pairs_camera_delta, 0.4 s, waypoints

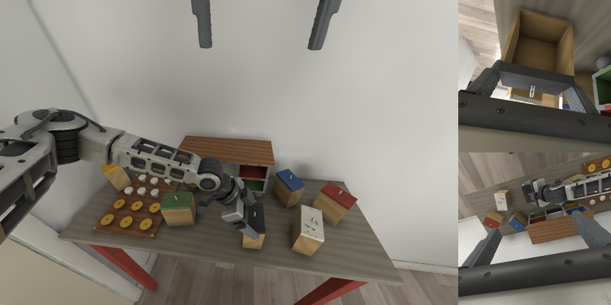R 33 -128 170, 0 79 62, -99 -10 12, 110. L 71 192 456, 56 68 47, 9 -61 79, 90. Base. Camera 531, 0 -79 -62

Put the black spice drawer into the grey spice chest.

L: position x=-10 y=-31 z=-24 rotation rx=+10.2 ry=+3.8 rz=+6.2 grip=-9 | base forward=+0 left=+0 turn_left=+0.0
